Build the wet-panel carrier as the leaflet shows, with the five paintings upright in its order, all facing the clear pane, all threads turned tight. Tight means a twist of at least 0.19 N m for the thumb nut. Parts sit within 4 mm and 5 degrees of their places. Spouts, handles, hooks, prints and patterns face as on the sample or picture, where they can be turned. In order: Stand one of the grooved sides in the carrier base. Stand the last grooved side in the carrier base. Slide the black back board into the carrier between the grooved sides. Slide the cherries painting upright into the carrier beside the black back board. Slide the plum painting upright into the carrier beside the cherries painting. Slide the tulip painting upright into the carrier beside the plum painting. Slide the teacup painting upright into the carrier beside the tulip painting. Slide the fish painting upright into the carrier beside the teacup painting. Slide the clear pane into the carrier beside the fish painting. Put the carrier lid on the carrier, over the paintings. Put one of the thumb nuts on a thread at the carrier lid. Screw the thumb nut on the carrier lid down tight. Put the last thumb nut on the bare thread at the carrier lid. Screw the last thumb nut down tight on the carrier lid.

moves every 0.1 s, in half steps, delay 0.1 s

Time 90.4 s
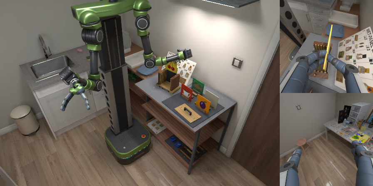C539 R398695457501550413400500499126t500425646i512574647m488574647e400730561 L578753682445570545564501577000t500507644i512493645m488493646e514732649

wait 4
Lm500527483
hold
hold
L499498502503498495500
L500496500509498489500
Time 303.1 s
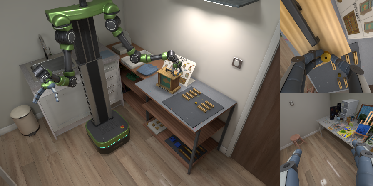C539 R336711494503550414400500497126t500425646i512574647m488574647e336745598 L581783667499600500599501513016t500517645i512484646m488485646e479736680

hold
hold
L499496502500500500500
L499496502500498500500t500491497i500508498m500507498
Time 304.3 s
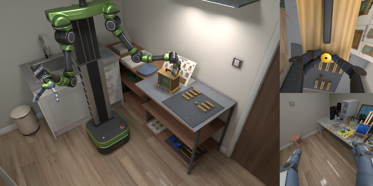C539 R336711494503550414400500497126t500425646i512574647m488574647e336745598 L580783667499600499560501580027t500523645i512479646m488479647e486731675

L498496503502354501500i500498500m500498500
L498496503503378499500t500501501
L498494503502420501500
L498496503
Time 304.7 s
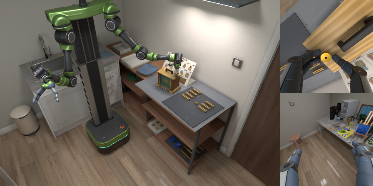C539 R336711494503550414400500497126t500425646i512574647m488574647e336745598 L580783667500600500494500600030t500524645i512477646m488477646e498721672

hold
hold
hold
Lt500495500i500504500m500504500
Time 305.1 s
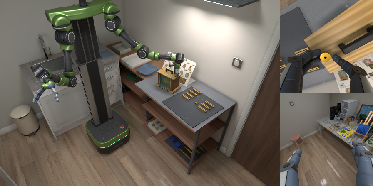C539 R336711494503550414400500497126t500425646i512574647m488574647e336745598 L580783667500600500488500599030t500524646i512477646m488477646e499719672

L499498502500504500500m500505500
L497498501500506500500t500495500i500505500
L497498501500518500500t500495500i500505500m500505500
L498498499500554500500t500495500i500499500m500505500
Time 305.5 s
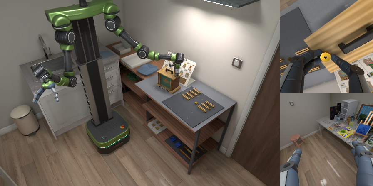C539 R336711494503550414400500497126t500425646i512574647m488574647e336745598 L580783667500600500492500600020t500519646i512481647m488482647e499720672

L499500502500594500500t500499500i500501500m500501500
L497500501499624497500t500492497i500506498m500505498
L497500501499638497500t500485493i500512496m500510496
L497498501499642497500t500481490i500515494m500514494
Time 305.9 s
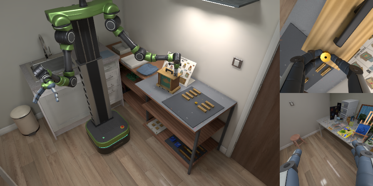C539 R336711494503550414400500497126t500425646i512574647m488574647e336745598 L581783667499600499548501588017t500517645i512483646m488483646e489729674

L497498501501644498500t500481491i500513495
L497496501501646498500m500514495
L497496501500638496500i500513496
L497496501498600495500
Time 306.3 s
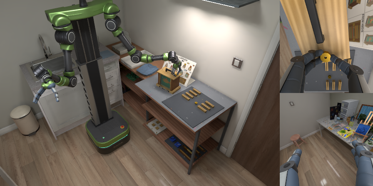C539 R336711494503550414400500497126t500425646i512574647m488574647e336745598 L581783667498600500593502536016t500517645i512484646m488484646e482734678

L497496501498556495500
hold
hold
hold
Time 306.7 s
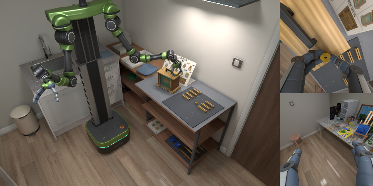C539 R336711494503550414400500497126t500425646i512574647m488574647e336745598 L581783667500600500600500504016t500517645i512484646m488484646e478737681

hold
L498496503500498500500t500491497i500507498m500507498
L498496503500486500500t500501500i500501500m500501500
L496496503500450500500t500501500i500499500m500499500
L496498503500408500500t500502500i500497500m500498500
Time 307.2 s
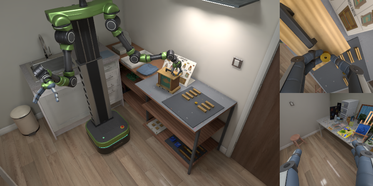C539 R336711494503550414400500497126t500425646i512574647m488574647e336745598 L581783667500600500600500505017t500518645i512483646m488483647e479737681

L498498503500376500500t500503500i500496500m500496500
L498498503500360500500i500495500
L499498502503354499500t500502499i500497500
L499496502503352499500i500498500m500498500
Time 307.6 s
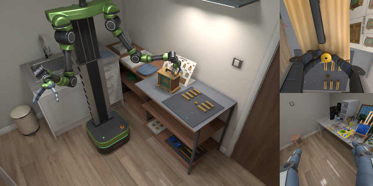C539 R336711494503550414400500497126t500425646i512574647m488574647e336745598 L580783667499600499575502566025t500522645i512479646m488480647e485732676

L501496503503352499500t500501500m500498500
L500496504503362499500t500501501i500499500
L498496503503400499500t500501501i500499500
L498496503502444501500
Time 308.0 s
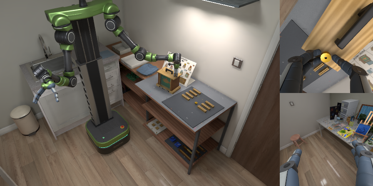C539 R336711494503550414400500497126t500425646i512574647m488574647e336745598 L580783667500600499505501600029t500523645i512478647m488478647e497722672

L496496503t500501500
hold
L497498501500498500500
hold
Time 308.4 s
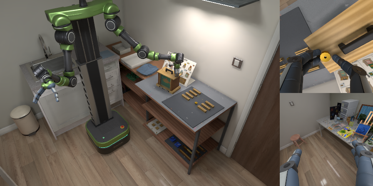C539 R336711494503550413400500497126t500425646i512574647m488574647e336745598 L580783667500600500489500599030t500524645i512477647m488477647e499720672

hold
hold
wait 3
L497498501500504500500t500495500i500505500m500505500
L497498501500508500500
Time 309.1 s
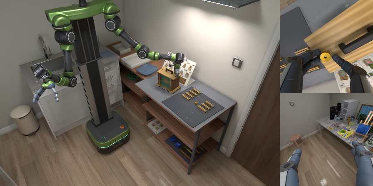C539 R336711494503550414400500497126t500425646i512574647m488574647e336745598 L580783667500600500489500599030t500524645i512477647m488477647e499720672

L497498501500514500500t500495500i500505500m500505500
L497498501500520500500t500495500i500505500m500505500
L497498501500532500500t500495500i500505500m500506500
L499498502500544500500t500494498i500505498m500505498
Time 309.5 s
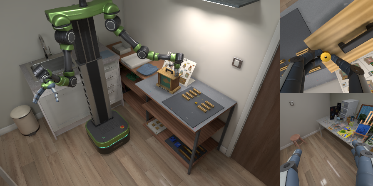C539 R336711494503550414400500497126t500425646i512574647m488574647e336745598 L580783667500600500497500600020t500519646i512482647m488482647e497721672

L499498502500540500500t500482492i500514494m500514494
L499498502500534500500t500472484i500523489m500523489
L497498501500548500500t500470482i500525488m500525488
L497496501498572499500t500470483i500525488m500526488
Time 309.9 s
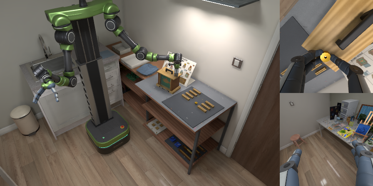C539 R336711494503550414400500497126t500425646i512574647m488574647e336745598 L581783667499600500516500599015t500516645i512484646m488484646e494724672

L498496499499592497500t500471484
L498496499499602497500
L497496501501606498500
L497496501501606498500
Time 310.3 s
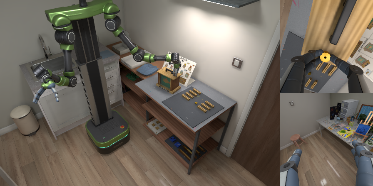C539 R336710494503550414400500497126t500425646i512574647m488574647e336745598 L581783667499600499562501578015t500516644i512484646m488484646e485732676

L497496501501606498500
L497496501499600497500
L497496501499574497500
L496496503499542497500
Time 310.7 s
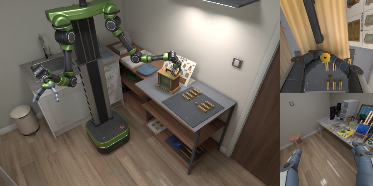C539 R336711494503550414400500497126t500425646i512574647m488574647e336745598 L581783667499600500595501532015t500516644i512484646m488484646e480736679

hold
hold
hold
hold
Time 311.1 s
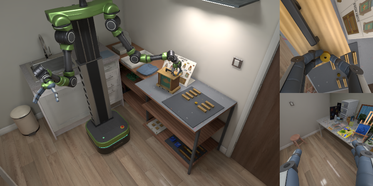C539 R336711494503550414400500497126t500425646i512574647m488574647e336745598 L581783667500600500598500520015t500516644i512484646m488484646e479736680

L496496503500510500500
L496496503500520500500
L496496503500528500500
L496496503500528500500
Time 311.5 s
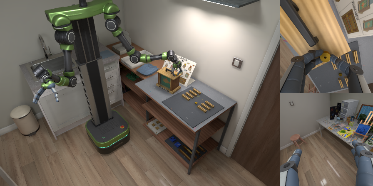C539 R336711494503550414400500497126t500425646i512574647m488574647e336745598 L581783667500600500599500512015t500516644i512484646m488484646e479736680

L496496503498520499500
hold
hold
L496496503501502498500
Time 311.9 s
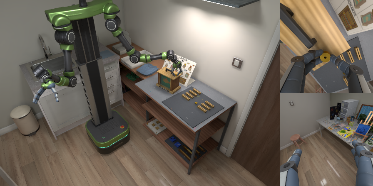C539 R336711494503550414400500497126t500425646i512574647m488574647e336745598 L581783667500600499600500503015t500516644i512484646m488484646e479737681

hold
hold
hold
L496496503500496500500t500485493i500513495m500514495
L496496503500486500500t500500499i500501500m500501500
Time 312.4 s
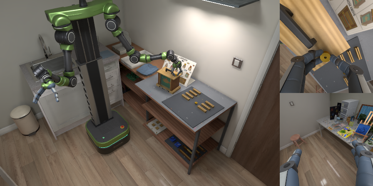C539 R336711494503550414400500497126t500425646i512574647m488574647e336745598 L581783667500600500600500502015t500516644i512484646m488484646e478737681

L496496503499448502500t500501500i500499500m500499500
L498496503499406502500t500502500i500497500m500497500
L498498503500374500500t500502500i500496500m500496500
L498498503501360498500t500502500i500495500
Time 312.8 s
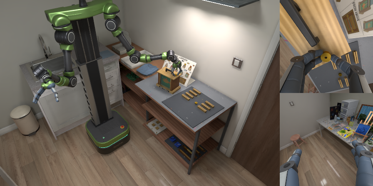C539 R336711494503550414400500497126t500425646i512574647m488574647e336745598 L581783667499600499594501533021t500520645i512482646m488482647e481735678

L498498503503356499500
L499496502503354499500i500498500
L501496503503352499500t500501500m500498500
L499496502503360499500t500502500i500499500
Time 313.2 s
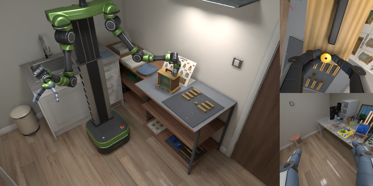C539 R336711494503550414400500497126t500425646i512574647m488574647e336745598 L580783667499600499543501590026t500521645i512478646m488479647e491727673

L498496503503398499500t500502501m500498500
Lt500502501
hold
hold
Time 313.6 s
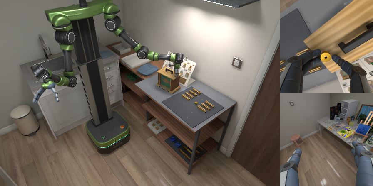C539 R336711494503550414400500497126t500425646i512574647m488574647e336745598 L581783667500600500492500600029t500523645i512477646m488477647e498720672

L497496501
hold
Lt500495500i500504500m500506500
hold
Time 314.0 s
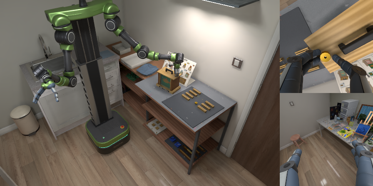C539 R336711494503550414400500497126t500425646i512574647m488574647e336745598 L580783667500600500489500599030t500524646i512477646m488477647e499720672

L499498502500504500500t500495500i500504500m500506500
L499498502500506500500t500495500i500504500m500506500
L497498501500510500500t500495500i500504501m500503500
L497498501500514500500t500499499i500501500m500502499
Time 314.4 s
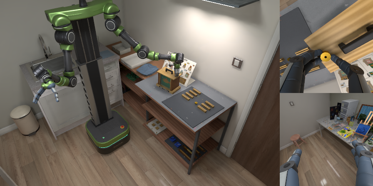C539 R336711494503550414400500497126t500425646i512574647m488574647e336745598 L581783667500600500491500600019t500519646i512481647m488483647e499720672

L497500501500524500500t500487494i500509496m500511495
L497500501500538500500t500475487i500518492m500520491
L499498502500556500500t500468481i500524488m500527487
L497496501500572500500t500470483i500523489m500526488
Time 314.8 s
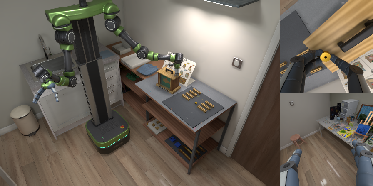C539 R336711494503550414400500497126t500425646i512574647m488574647e336745598 L580783667500600500502500600016t500517645i512483646m488484646e497722672

L497496501500568500500
L497496501501548498500
hold
hold
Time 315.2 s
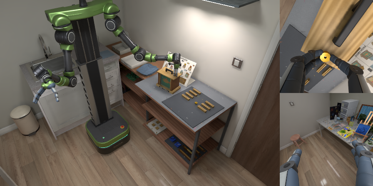C539 R336711494503550414400500497126t500425646i512574647m488574647e336745598 L581783667499600500538500592015t500516644i512484646m488484646e490728674

hold
hold
L497496501500528500500
L497496501500558500500
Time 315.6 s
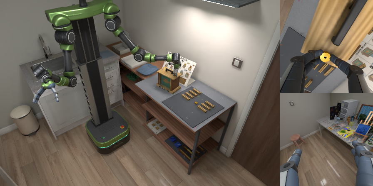C539 R336711494503550414400500497126t500425646i512574647m488574647e336745598 L581783667500600500540500591015t500516644i512484646m488484646e490728674

L497496501500582500500
L497496501501586498500
L497496501501564498500
hold
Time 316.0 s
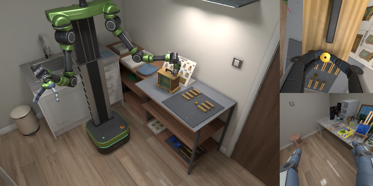C539 R336711494503550414400500497126t500425646i512574647m488574647e336745598 L581783667499600500573501568015t500516644i512484646m488484646e484733676

hold
L496496503500506500500
hold
hold
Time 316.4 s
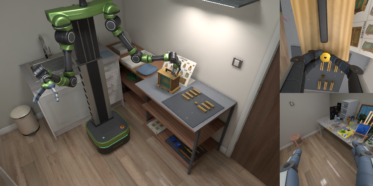C539 R336711494503550414400500497126t500425646i512574647m488574647e336745598 L581783667500600500580500560015t500516644i512484646m488484646e483733677

hold
L497496501498534499500
L496496500498568499500
L496496500499596497500
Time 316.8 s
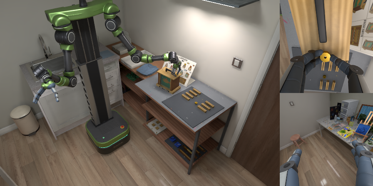C539 R336711494503550414400500497126t500425646i512574647m488574647e336745598 L581783667499600499588501548015t500516644i512484646m488485646e482734678

L497496501501602498500
L496496503501576498500
L496496503501546498500
L496496503499520497500
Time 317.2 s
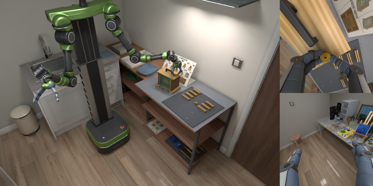C539 R336711494503550414400500497126t500425646i512574647m488574647e336745598 L581783666499600500600501506015t500516644i512483646m488485646e479736681

hold
hold
hold
L498496503500498500500t500485493i500513495m500513495
L498496503500488500500t500501500i500501500m500501500
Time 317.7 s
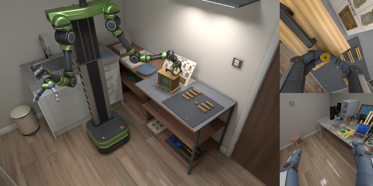C539 R336711494503550414400500497126t500425646i512574647m488574647e336745598 L581783666500600499600500503015t500516644i512483646m488485646e478737681

L495496504502450501500t500501500i500499500m500499500
L497496505502408501500t500502500i500497500m500498500
L498498503502376501500t500502500i500496500m500496500
L498498503501362498500t500502500i500496500
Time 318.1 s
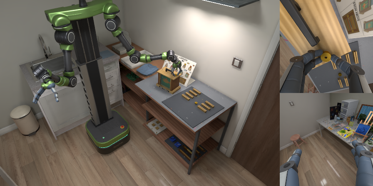C539 R336711494503550414400500497126t500425646i512574647m488574647e336745598 L580783667499600499594501533021t500520645i512481646m488482647e481735678

L499498502501356498500i500498500
L499496502503354499500t500501499
L501494503503354499500t500501500i500499500m500498500
L500496504503360499500t500502501m500498500
